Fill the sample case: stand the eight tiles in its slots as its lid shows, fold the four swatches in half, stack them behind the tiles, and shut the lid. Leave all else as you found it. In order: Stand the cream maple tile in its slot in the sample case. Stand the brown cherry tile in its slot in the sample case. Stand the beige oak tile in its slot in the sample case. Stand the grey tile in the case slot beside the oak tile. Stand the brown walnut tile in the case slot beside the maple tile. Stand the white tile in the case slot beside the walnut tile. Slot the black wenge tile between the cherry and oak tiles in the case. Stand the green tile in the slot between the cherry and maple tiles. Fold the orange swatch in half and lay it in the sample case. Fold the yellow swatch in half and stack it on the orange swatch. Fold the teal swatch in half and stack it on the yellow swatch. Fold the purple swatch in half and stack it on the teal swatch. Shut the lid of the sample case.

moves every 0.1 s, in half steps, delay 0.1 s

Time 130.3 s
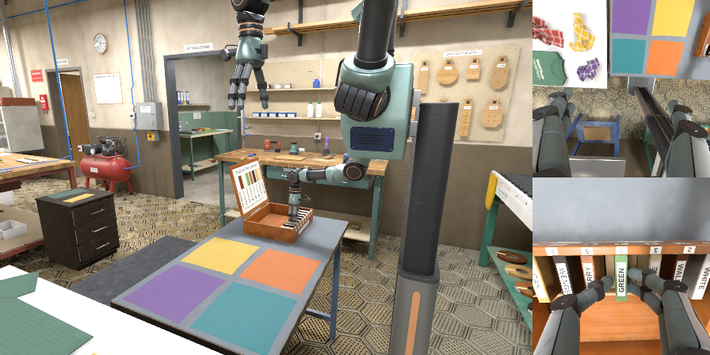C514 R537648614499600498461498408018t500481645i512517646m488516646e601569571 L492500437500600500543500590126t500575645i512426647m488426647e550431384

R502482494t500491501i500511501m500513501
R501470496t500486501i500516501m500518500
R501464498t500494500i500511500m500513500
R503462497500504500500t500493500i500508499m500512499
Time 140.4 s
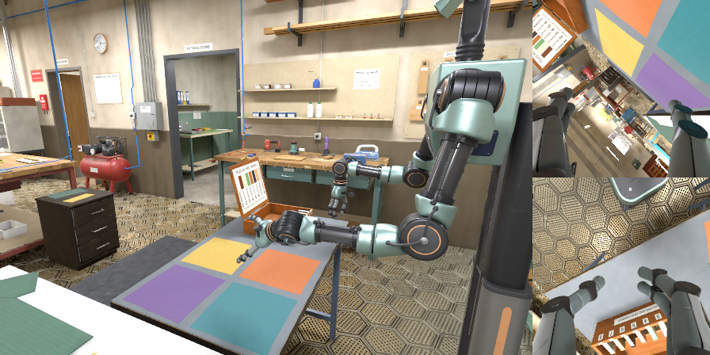C514 R588630585500600500424500435045t500468646i512531646m488530647e659571550 L486610479453550573481575437126t500575645i512426647m488426647e586572407

L528470549531512424500
L534464546524514426500
L538462546515512427500
L539470544500510433500
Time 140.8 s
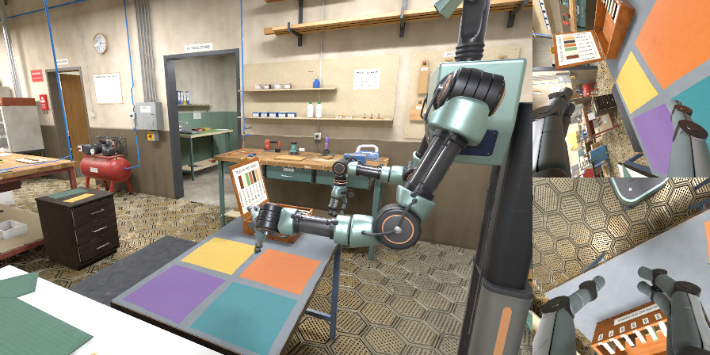C514 R588630585500600500424500435045t500468646i512531646m488530647e659571550 L493604490487549586521586454126t500575645i512426647m488426647e574567413

L538486539487508441500
L535500534476502450500
L531512527467498460500
L524516522464494469500
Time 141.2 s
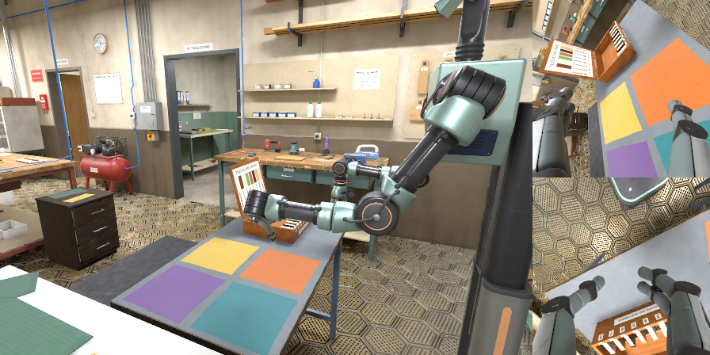C514 R588630585500600500424500435045t500468646i512531646m488530647e659571550 L501602498511559580551566445126t500575645i512426647m488426647e569563423

L518516516464490476500
L513514511466488483500
L510512507466488487500
L507510504467488492500
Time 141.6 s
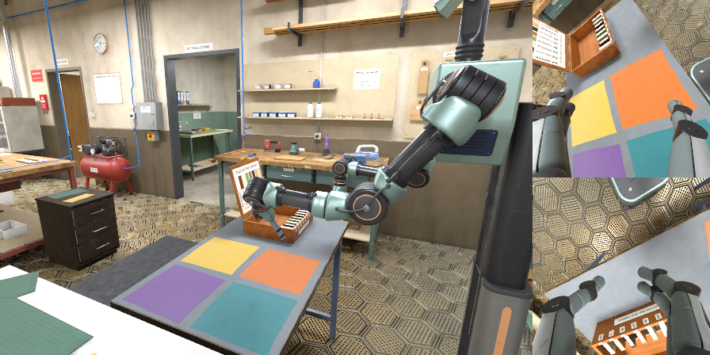C514 R588630585500600500424500435045t500468646i512531646m488530647e659571550 L504606501517575564564541435126t500575645i512426647m488426647e567561431

L506506502469486492500
L506504500470484495500
L504502499470484495500
L504498499472484495500
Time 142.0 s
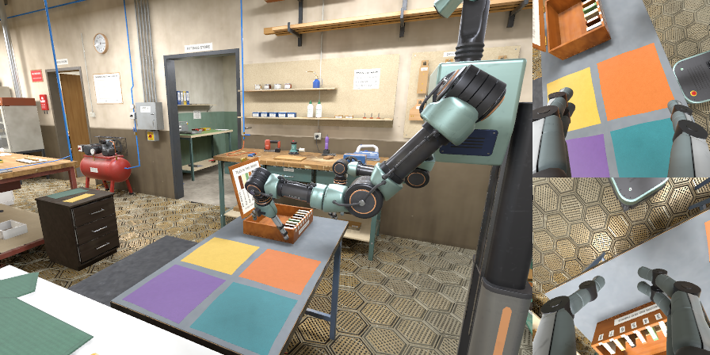C514 R588630585500600500424500435045t500468646i512531646m488530647e659571550 L505608501515586548573523436126t500575645i512426647m488426647e568559438

L501496498475484498500
L501494496477486499500
L501492496479486500500
L502492494479486500500
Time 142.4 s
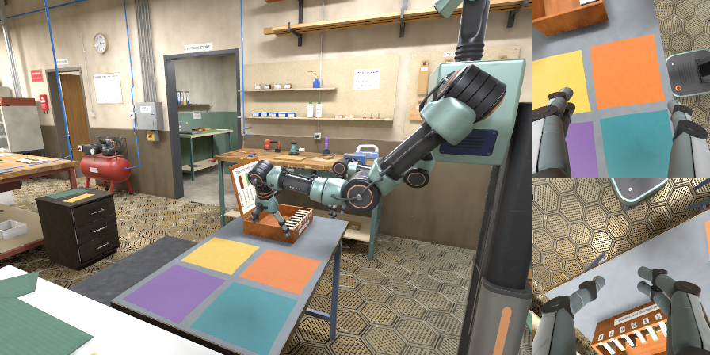C514 R588630586500600500424500435045t500468646i512531646m488530647e659571550 L505608501513593534580511441126t500575645i512426647m488426647e568557443

L501492496480486502500
L501490496482486503500
L499490496485488501500
L499490496487490502500
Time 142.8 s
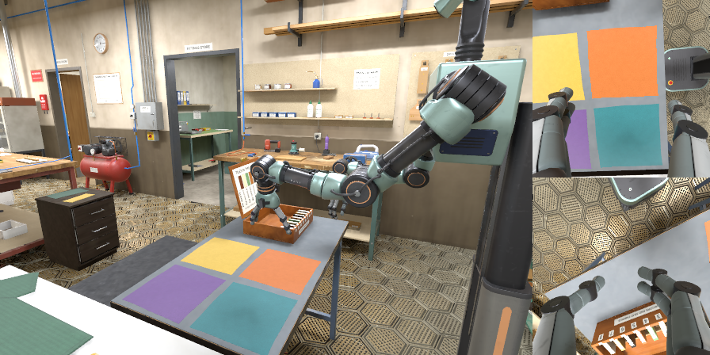C514 R588630586500600500424500435045t500468646i512531646m488530647e659571550 L505607500509597522586504448126t500575645i512426647m488426647e569555447

L499490496489490503500
L502492494489490501500
L501492496491492501500
L501492496493494502500
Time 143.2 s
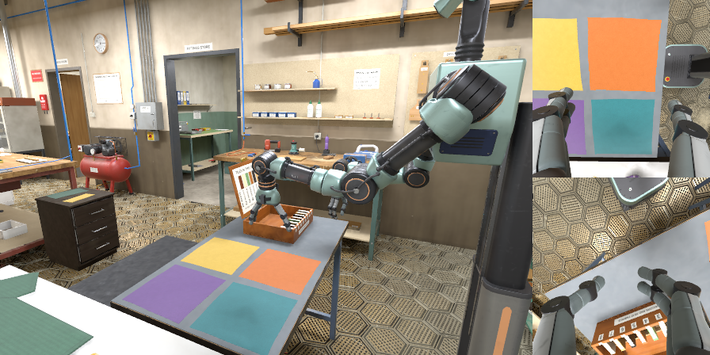C514 R588630586500600500424500435045t500468646i512531646m488530647e659571550 L504605499507599515589500454126t500575645i512426647m488426647e569554450

L501492496495496503500
L501494496496496501500
hold
hold
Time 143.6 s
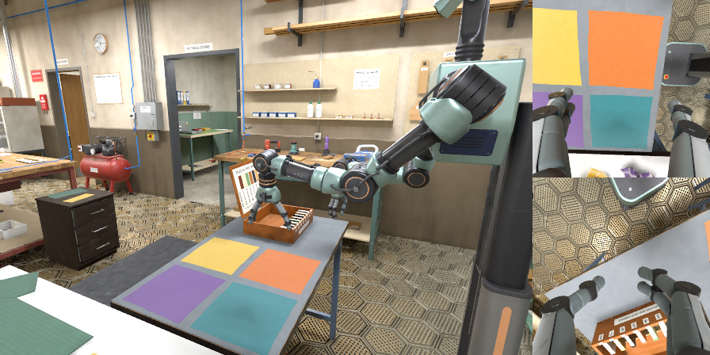C514 R588630586500600500424500435045t500468646i512531646m488530647e659571550 L504604499506599511590500457126t500575645i512426647m488426647e569553451

L501498496
hold
hold
L504496495
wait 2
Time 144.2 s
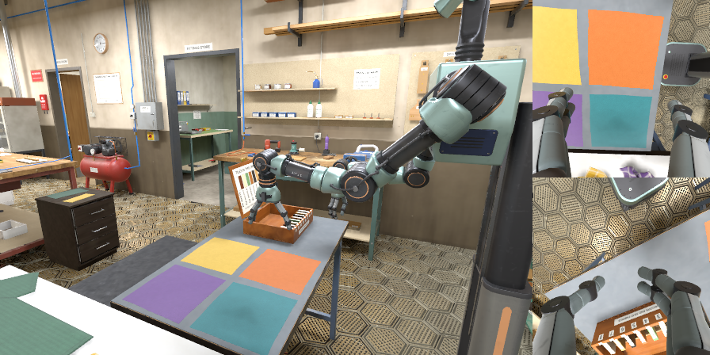C514 R588630586500600500424500435045t500468646i512531646m488530647e659571550 L504604498506599511590500457126t500575645i512426647m488426647e569553451

hold
R473486485498514499500t500498500i500502500m500503500 Lt500497500i500503500m500503500
R445474474497528501500 Lt500488500i500512500m500512500
R429466467497534501500t500498500 L499498496t500488500i500512500m500512500
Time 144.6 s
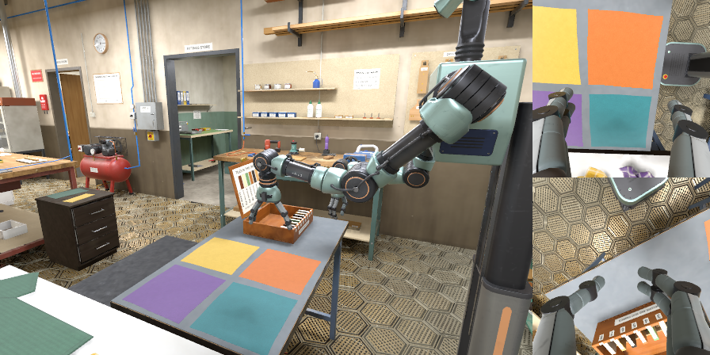C514 R584628584500600499420499440047t500468646i512531646m488531647e654571548 L505604498506599511590500457126t500573646i512428647m488428647e569553450

R429468467498536499500m500501500 L499498496t500490500i500511500m500511500
R429466467496536499500 Lt500493500i500511500m500511500
R431468467496536501500 Lt500494500i500511500m500511500
R433466468497534501500 Lt500494500i500511500m500511500
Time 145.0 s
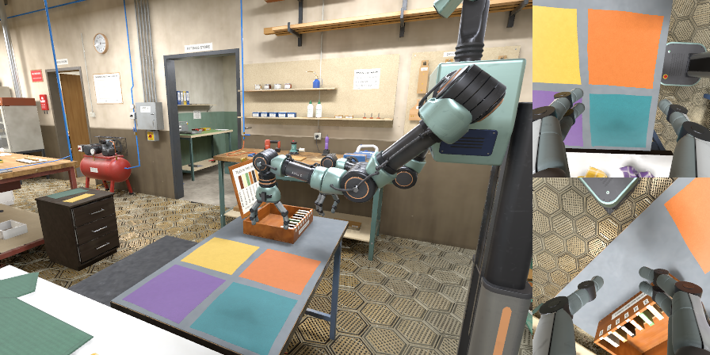C514 R569622578500600497407498462049t500466646i512532646m488533647e639570544 L504604498506599511590500457099t500560646i512444647m488444647e569553450

R431466467497536501500 Lt500494500i500511500m500511500
R431466467496536501500 Lt500493500i500511500m500511500
R433468466496536501500 Lt500492500i500511500m500511500
R434470462496534501500 Lt500491500i500512500m500512500
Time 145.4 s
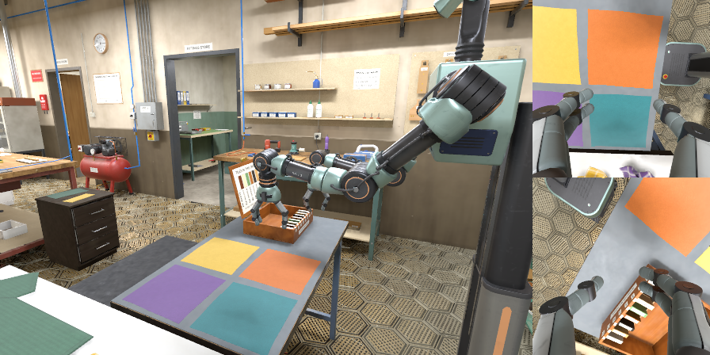C514 R555616571498600494401497487049t500466646i512532646m488533647e626566540 L504604498506599511590500457078t500552646i512457647m488457647e569554450

R440472458496534499500 Lt500491500i500505500m500505500
R446472451496534499500 Lt500491500i500505500m500505500
R448472446496536501500 Lt500492500
R451474444496536501500 Lt500500499i500502499m500502499
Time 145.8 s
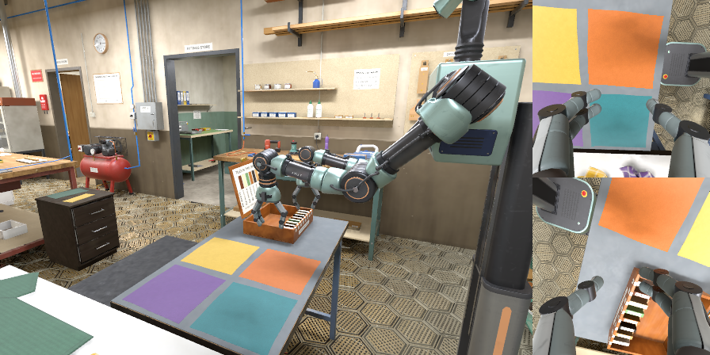C514 R542610562497600492401498512049t500466646i512532646m488533647e616561535 L504604498506599511590500457060t500542646i512465647m488465647e569554450

R451474442496534499500 Lt500492499i500509499m500509499
R452476441496534499500 Lt500497500i500501500m500501500
R456478446496532501500 Lt500495500
R473484466496522501500 Lt500498500
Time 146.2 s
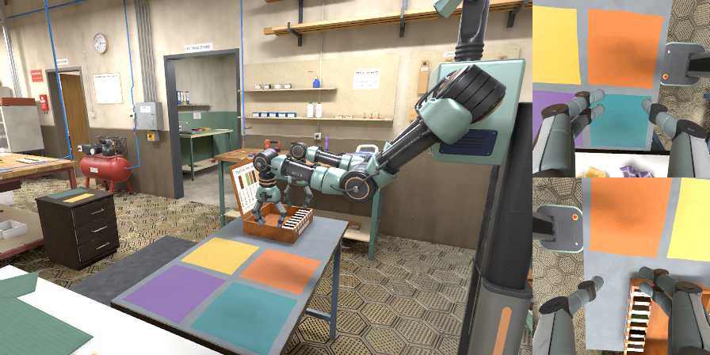C514 R532606551496599490407500537049t500466646i512532646m488533647e608556529 L504604498506599511590500457049t500536646i512469646m488469646e569554450

R492492487
hold
hold
hold
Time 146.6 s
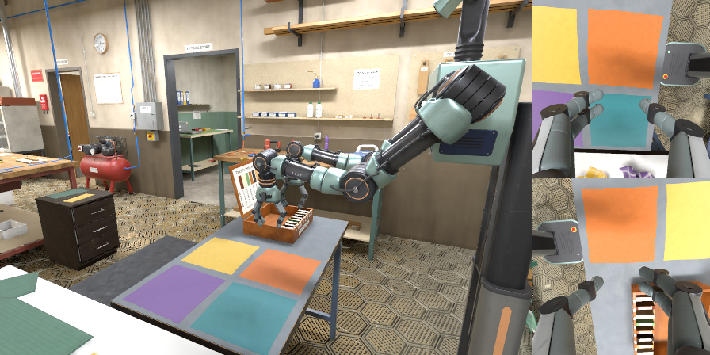C514 R529604548495599489410500543049t500466646i512533646m488533647e607555528 L504604498506599511590500457050t500535645i512467647m488467647e569554450

hold
L503498499
hold
hold
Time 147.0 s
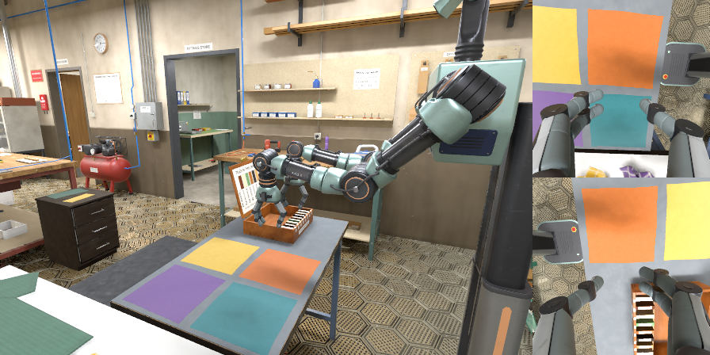C514 R529604548495599489410500543049t500466646i512533646m488533647e607555528 L504604498506599511590500457050t500535645i512467647m488467647e570554450

hold
R503504499e497504501 L504504499e497504501
R503516499e497514501 L503516499e497514501
R503530499e497528501 L503530499e496528501
R503540499e497536503 L500540500e496536501
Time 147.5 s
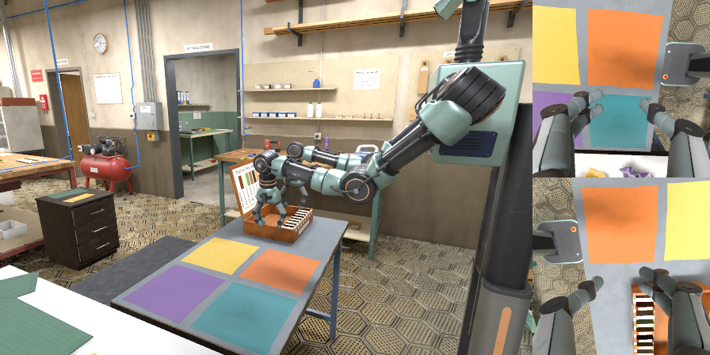C514 R529607548495599489410500543049t500466646i512533646m488533647e607558528 L505607498506599511590500457050t500535645i512467647m488467647e570557451

R503552499e497542503 L503552499e496542501
R503552499e497542503 L503550499e496542501
R503546499e497540503 L503546499e497540501
R503538499e495540503 L503540499e496540501
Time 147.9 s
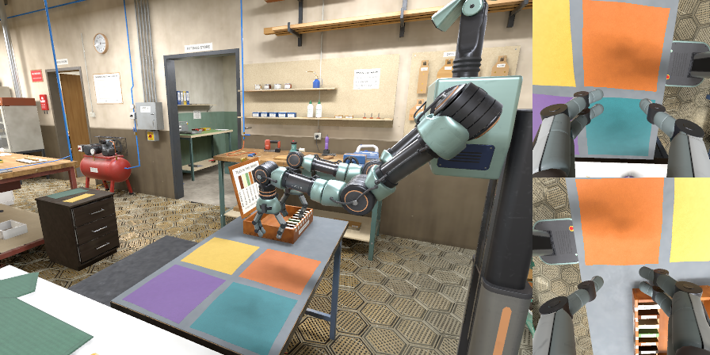C514 R529617548495599489410500543049t500466646i512533646m488533647e607568528 L505617498506599511590500457050t500534645i512467647m488467647e570566450

R503540499e495540503 L503540499e496542501
R503542499e495540503 L503542499e496540501
R503542499e497540503 L503542499e496540501
R503540499e497540503 L503542499e497540501
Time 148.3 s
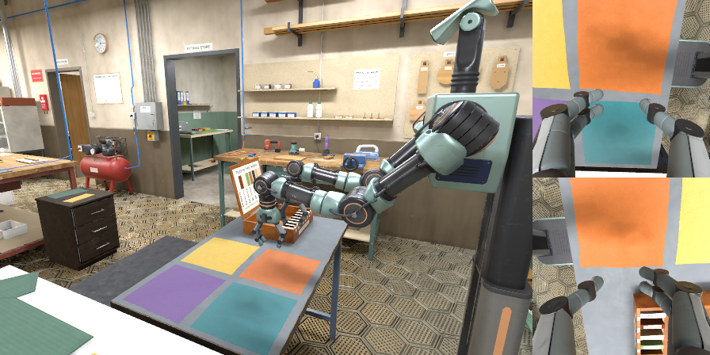C514 R529626548495599489410500543049t500466646i512533646m488533647e608577528 L505626498506599511590500457050t500534645i512467647m488467647e570575450

R502538501e495540503 L501540498e496540501
R503540499e495540503 L503540499e496540501
R503540499e495540503 L503540499e497540501
R503542499e496540501 L503542499e497542501
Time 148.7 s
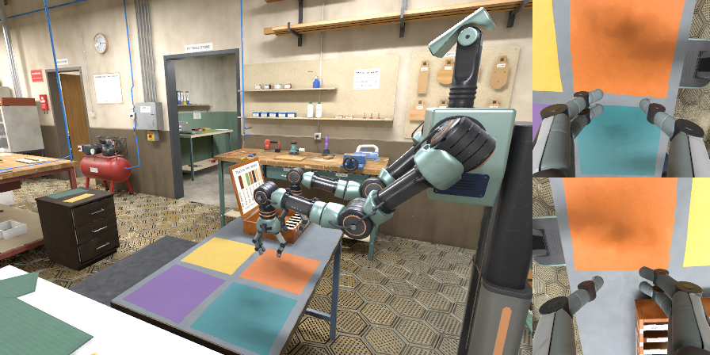C514 R529635548495599489410500543049t500466646i512533646m488533647e607586528 L505635498506599511590500457050t500534645i512467647m488467647e570584450

R503542499e495540503 L503542499e497540501
R503538499e495538503 L503536499e496538501
R503526499e495536503 L503526499e497536503
R501512498e495522503 L502512501e495522503
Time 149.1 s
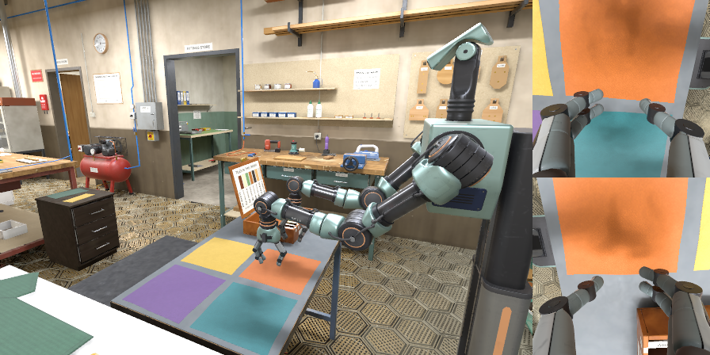C514 R529644548495599489410500543049t500466646i512532646m488533647e607595528 L505644498506599511590500457050t500534645i512467647m488467647e570593450

hold
hold
hold
hold
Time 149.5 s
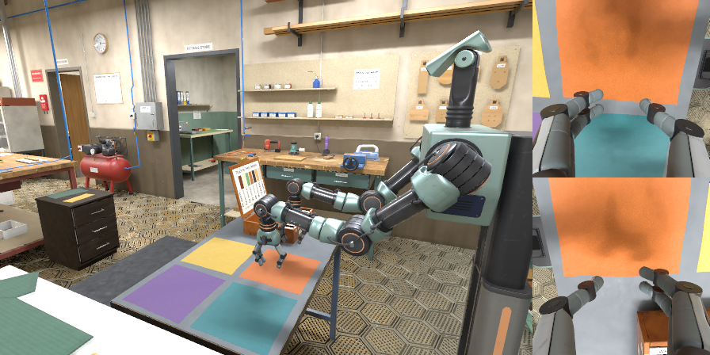C514 R529645548495599489410500543049t500466646i512533646m488533647e607596528 L505644498506599511590500457050t500534645i512467647m488467647e570594451

R504504501 L501504498
R504522499502500501500 L499522496501500503500
R504544495503500503500 L500542494501500504500
R504554495 L502554494
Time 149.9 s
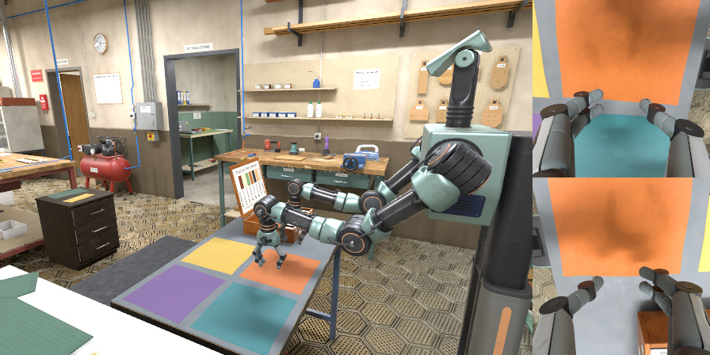C514 R529648548495599489410500543049t500466646i512533646m488533647e608597528 L504648498505599512590501457050t500534645i512467647m488467647e570595450

R503552497 L501552496
R502544501 L501544498
R503536499 L502536501
R503526499 L502526501
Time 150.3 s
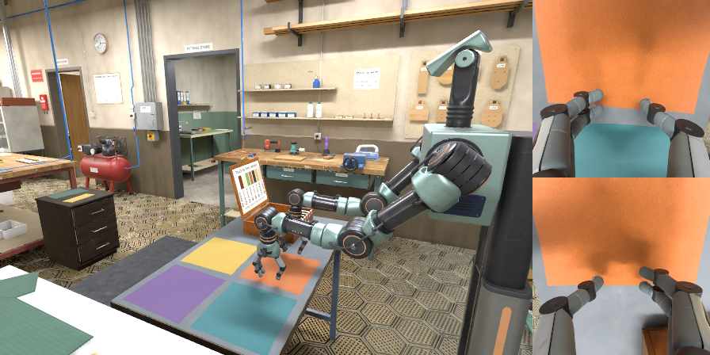C514 R529658547494599490410499543049t500466646i512533646m488533647e609597528 L504658498504599511590501457050t500534645i512467647m488467647e570595449

R503518499 L503518499
R503510499 L503512499
R503512499 L503510499
R503514499 L503512499
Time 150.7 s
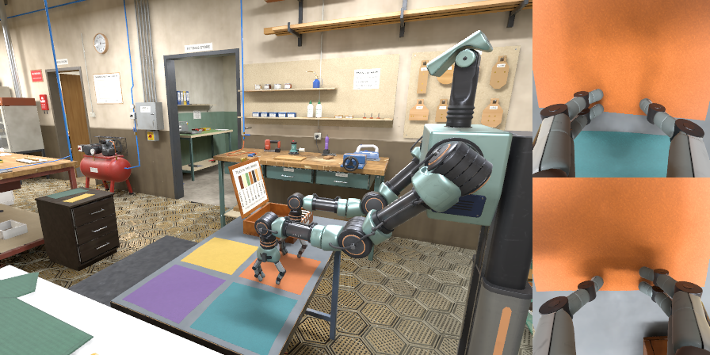C514 R529661547493599490410498543048t500467645i512533646m488532646e609597528 L504661498503599512590502457050t500534645i512467647m488468646e569595449

R503516499t500499500 L503514499
hold
Rm500502501
L503514499500500500500m500499501
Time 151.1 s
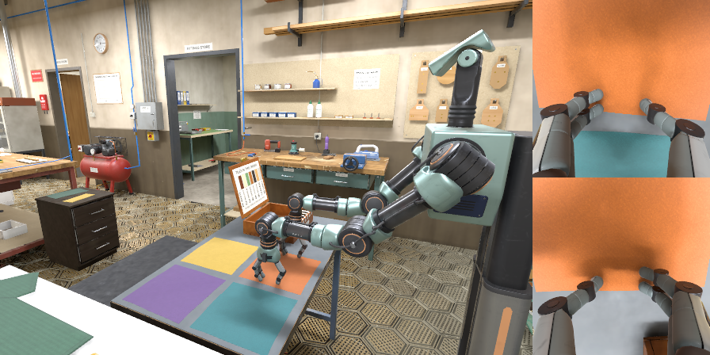C514 R529661547493599490410498543049t500466645i512533646m488532646e608596529 L504661498503599512590502457050t500535645i512467647m488468646e569594449

Rm500503501
Lt500499501
Rt500499501
Rt500502501i500498500m500500501 Lt500497501i500502500m500501501
R504512499t500507499i500494499m500495500 L503512499t500492499i500506499m500506499
R504510499t500516497i500488498m500488499 L503510499t500484496i500513497m500513497
Rt500525492i500481495m500480495 Lt500474492i500519495m500520495
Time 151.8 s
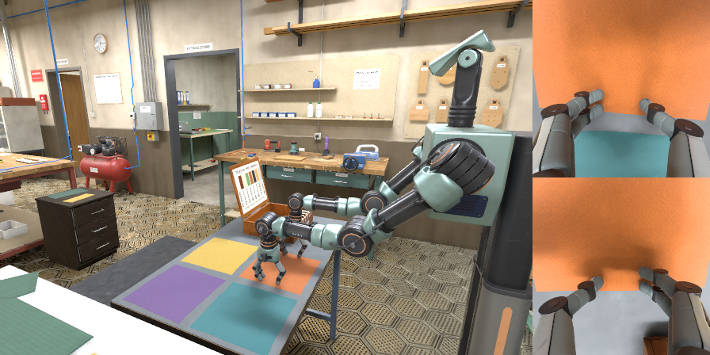C514 R529661547493599490410498543046t500468645i512529646m488532646e608597529 L504661498503599511590502457048t500534646i512471646m488468646e569594449

Rt500525491i500481494m500477494 Lt500473491i500519495m500522495
Rt500492503i500505502m500499501 Lt500483494i500514496m500519496
Rm500506504 Lt500516506i500488504m500493504
Rm500511505 Lm500485505
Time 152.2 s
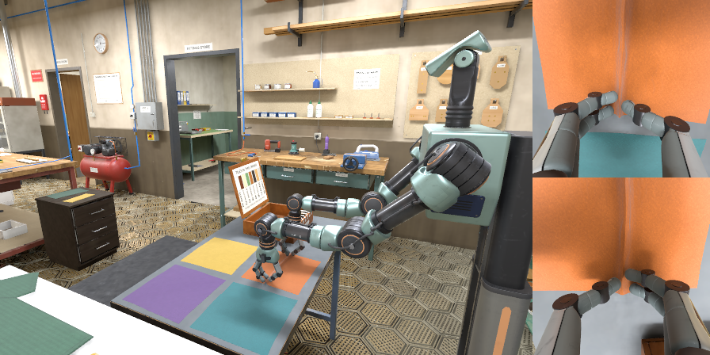C514 R529662548493599490410497543017t500484642i512518644m488519643e609597528 L503662498503599512590503457001t500506637i512490641m488487642e569595449

Rt500490503m500511504 Lm500481506
Rt500492502m500510503 Lt500510503m500482504
Rt500492502m500510503 Lt500508502m500484503
R500500500500500500500t500492502m500511503 L500502500500500500500t500508502m500484503
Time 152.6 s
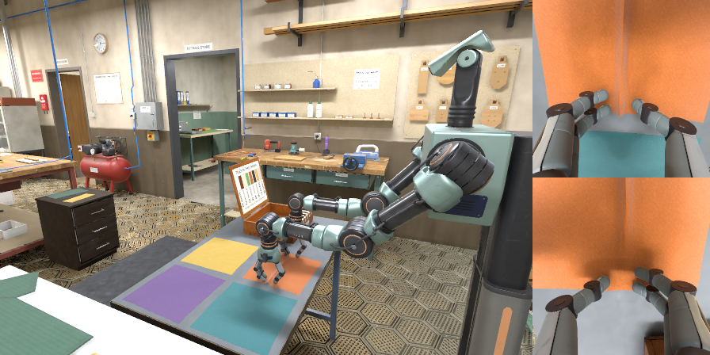C514 R529661547493599490410497543031t500476644i512526646m488522645e609597529 L504661498502599512590503457031t500524644i512474646m488477646e569595449

R500500500t500491502m500513503 L500502500t500509502
Rm500512503 Lm500488502
hold
R503504499 Lm500491501
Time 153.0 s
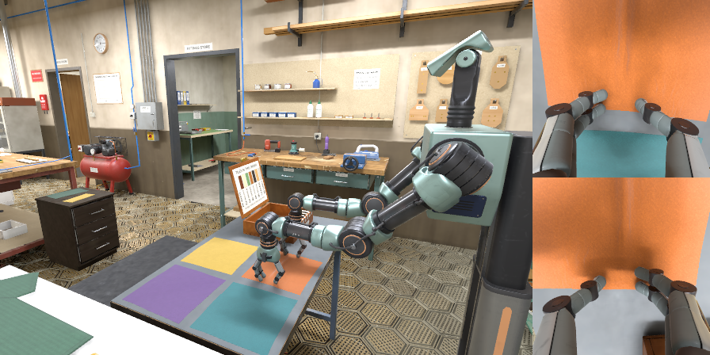C514 R529661548492599491410497543041t500469646i512526646m488528647e609597528 L503661498502599512590503457039t500528645i512473647m488470647e569595449

Rt500499500 Lt500505501m500493501
Rt500501500 Lt500504501m500496501
R501502498m500507501 L503502499m500497501
R501496498t500502500 L503496499t500503501m500498501
R503488499t500496500i500507500m500513500 L505488497t500509500i500494500m500493500
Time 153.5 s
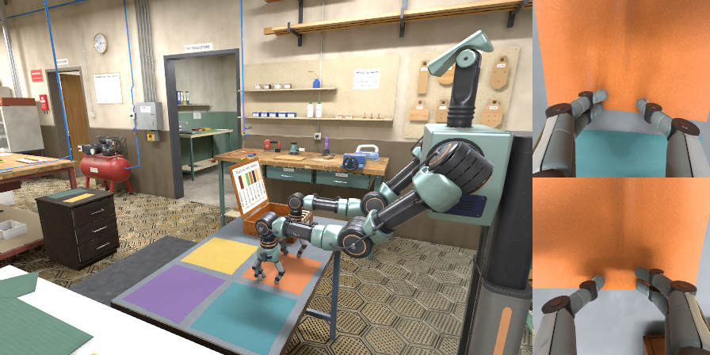C514 R529661547493599491410497543042t500469646i512526646m488530648e609597528 L504661498502599512590503457044t500531646i512473647m488467648e569595449

R511482493505500497500t500497499m500512499 L513482500495500503500t500506500
R518480489509500499500m500503499 L519480500492500506500t500502499m500500499
R516486490507500498500m500496499 L517486499t500498499m500504499
Rm500494499
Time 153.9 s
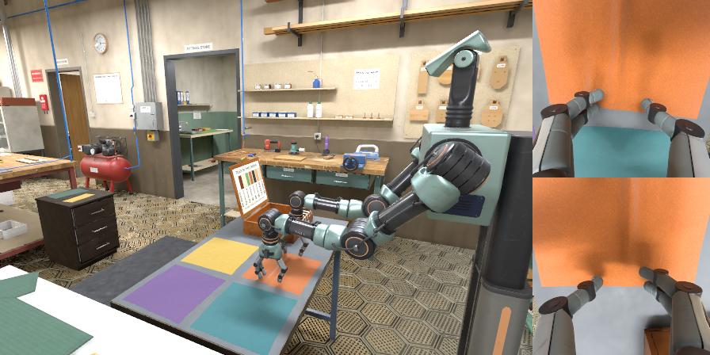C514 R531658546494600495410496543053t500466645i512533646m488538647e611599524 L506658498500600508590504457053t500536646i512468647m488464647e573597450

Rm500495499
Rm500497500 Lt500499500
L501498498
hold
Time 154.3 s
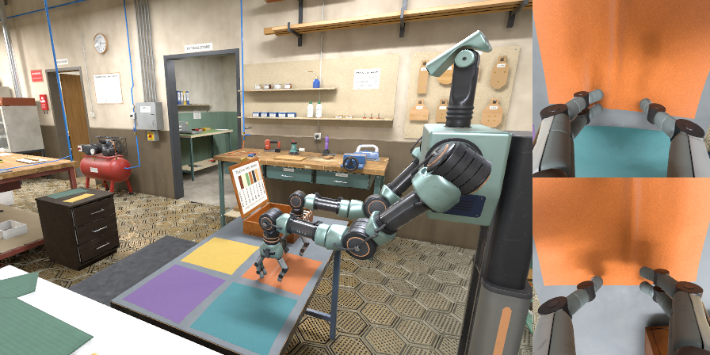C514 R531658546494600495410497543050t500466645i512533646m488533647e610599525 L506658498500600508590503457050t500534645i512468647m488466647e573597450

hold
hold
R503498499
R501498496
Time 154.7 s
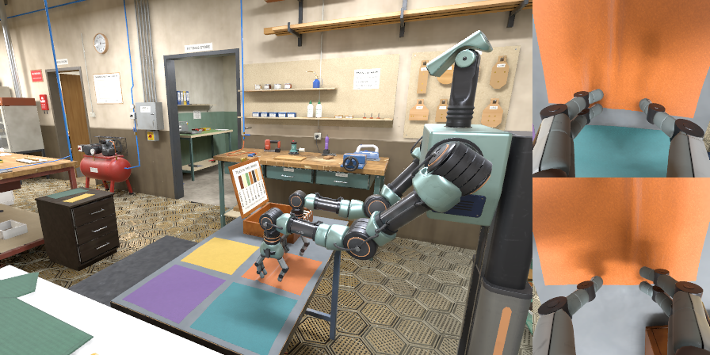C514 R531658546494600495410497543050t500466645i512533646m488533647e611599525 L506658498500600508590503457050t500534645i512468647m488466647e573597450

hold
hold
hold
R500504500 L499506502
R498512499 L497512503
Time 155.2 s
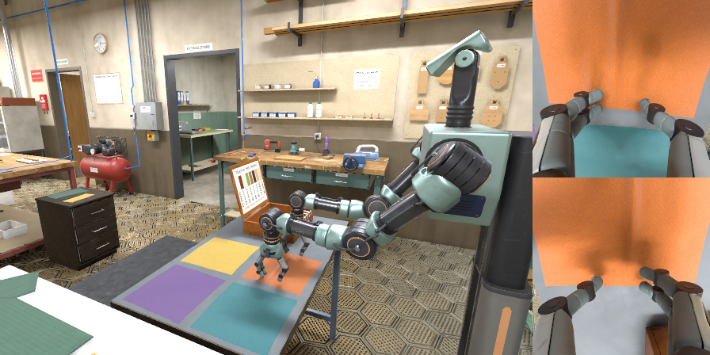C514 R531658546494600495410497543050t500466645i512533646m488533647e610599524 L506658498500600508590503457050t500534645i512468647m488466647e573597450

R498516499 L499514502
R501514498 L500512500
R503510499 L503510499
R503506499 L503506499
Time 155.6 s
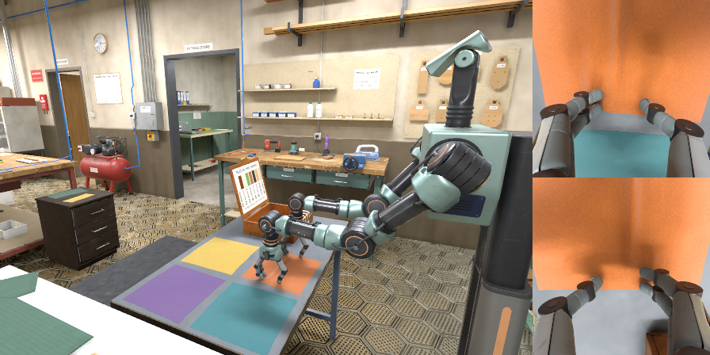C514 R531661546494600495410497543050t500466645i512533646m488533647e610598525 L505661498500600508590503457050t500534645i512468647m488466647e572596450

R503504499 L503506499
hold
Rt500500501
Lt500501501
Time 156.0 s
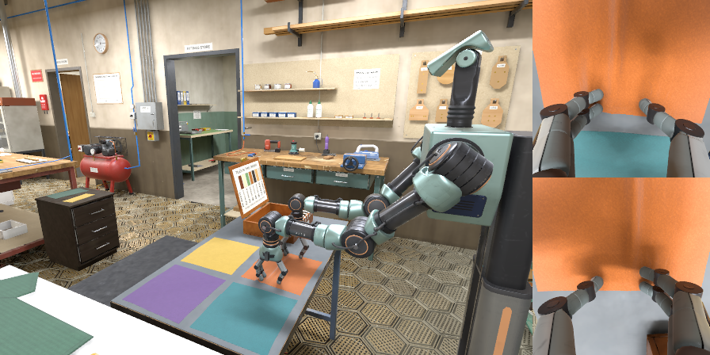C514 R531661546494600495410497543050t500466645i512533646m488533647e610598525 L505661498500600508590503457050t500534645i512468647m488466647e571595450

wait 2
Rt500499501
Rt500505500i500495500m500495500 Lt500495500i500505500m500506500
hold
Rt500506500m500495500 Li500505500
